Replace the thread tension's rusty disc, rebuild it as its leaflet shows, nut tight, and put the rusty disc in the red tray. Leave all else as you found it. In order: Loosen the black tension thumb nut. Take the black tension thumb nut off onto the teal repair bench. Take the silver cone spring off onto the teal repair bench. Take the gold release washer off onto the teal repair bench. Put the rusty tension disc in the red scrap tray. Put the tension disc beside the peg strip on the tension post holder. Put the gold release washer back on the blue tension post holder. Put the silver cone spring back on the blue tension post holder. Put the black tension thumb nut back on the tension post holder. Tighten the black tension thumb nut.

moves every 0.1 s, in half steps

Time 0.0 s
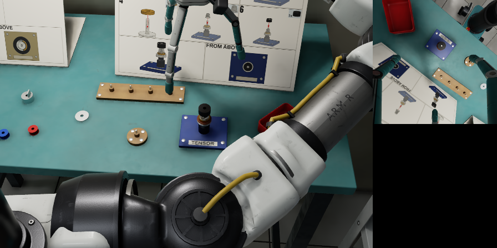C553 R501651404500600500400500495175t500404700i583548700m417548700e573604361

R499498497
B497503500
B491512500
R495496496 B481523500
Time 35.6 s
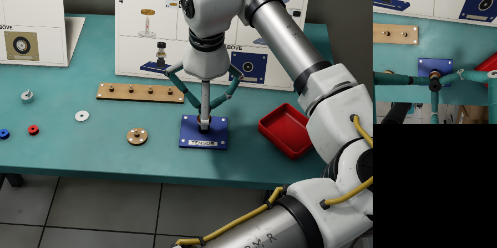C553 R507675385500600500591500457019t500485666i514509667m486508667e551615309

R498494499500354500500
R498494499500354500500
R498494499500354500500e501498498
R498494499500352500500
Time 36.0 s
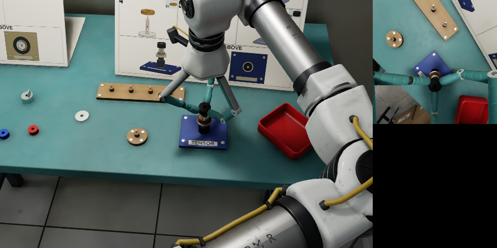C553 R507675385500600500592500538019t500484666i514508667m486508667e551616309

R498494499500352500500
R498494499500352500500
R497498496500352500500
R497498496500360500500
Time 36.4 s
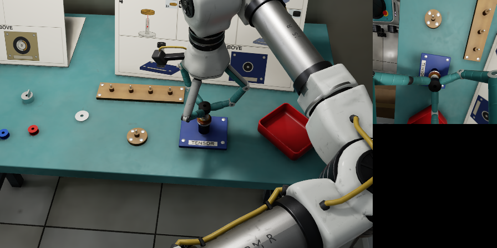C553 R507675386500600500533500594019t500484666i514508666m486508666e551616309

R497498496500400500500e501498498
R499498497498444499500
R498498499
hold
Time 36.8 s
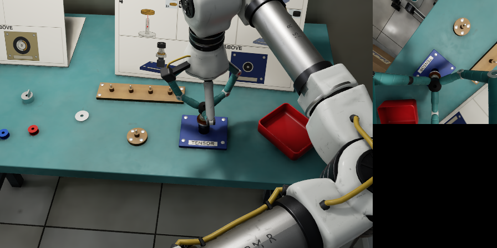C553 R507675385500600500489500599019t500484666i514508666m486508667e551616309

R496496498500500500500
hold
hold
R499488497
R496478498
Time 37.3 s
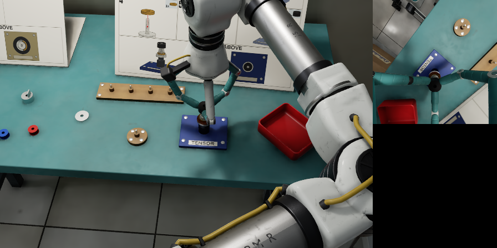C553 R507674385500600500489500599019t500484666i514508666m486508667e551615309

R491466500
R481460502
R462464506
R443476513
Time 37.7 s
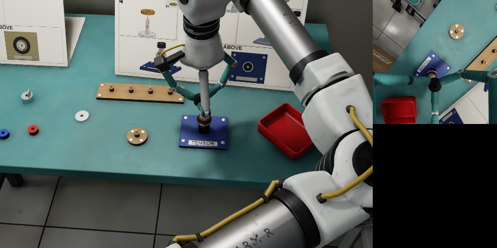C553 R503669386500600500489500599019t500484666i514508666m486508667e549614312

R422502516
R408530521
R406564520
R413588520
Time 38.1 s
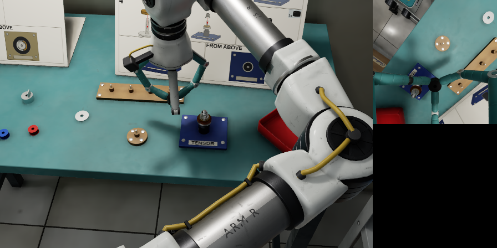C553 R489674390500600499489501599019t500484666i514508666m486508667e544614320

R433594515e477526534
R452584508502500501500t500508497i490492494m512495493
R474564503
R487550498
